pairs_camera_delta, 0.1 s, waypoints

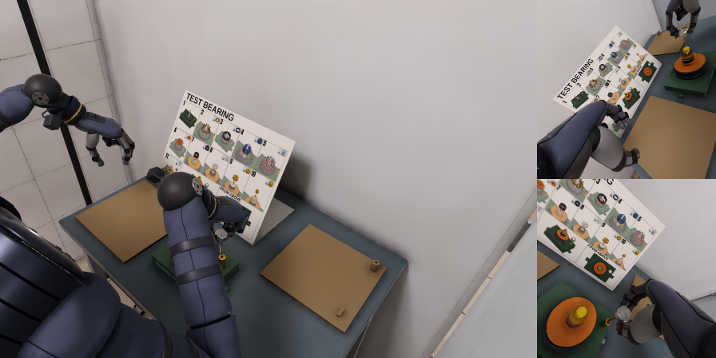R -104 124 791, -6 78 62, 65 -44 62, 23, tips 15 29 124, 24 68 125, 7 66 125, -10 43 56, -22 42 51. L -404 -49 926, -6 78 62, -94 17 -30, 43, tips 15 -18 124, 24 -76 125, 7 -75 125, -10 -40 66, -21 -39 59. Base. Camera 1568, 6 -79 -62

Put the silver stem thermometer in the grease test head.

R: position x=+1 y=+4 z=+3 rotation rx=-0.1 ry=-0.3 rz=-0.5 grip=-15 thumb thumb_x=+1 thumb_y=+8 thumb_z=-2 index index_x=-1 index_y=-4 index_z=-1 middle middle_x=+0 middle_y=-4 middle_z=-2 ring ring_x=+0 ring_y=+0 ring_z=+0 little little_x=+0 little_y=+0 little_z=+0 | L: position x=+0 y=+0 z=+0 grip=-1 thumb thumb_x=+0 thumb_y=+0 thumb_z=+0 index index_x=+0 index_y=+1 index_z=+0 middle middle_x=+0 middle_y=+0 middle_z=+0 ring ring_x=+0 ring_y=+0 ring_z=-1 little little_x=+0 little_y=+0 little_z=+0 | base forward=+0 left=+0 turn_left=+0.0
